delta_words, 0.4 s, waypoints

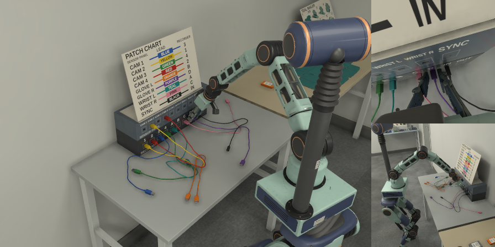R 44 1089 1650, -38 86 34, 67 0 74, 28. Base. Camera 1149, 0 57 82, 100 0 0

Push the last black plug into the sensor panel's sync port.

R right 28 up 32 near 28 ccw 6 open 1 B500500500
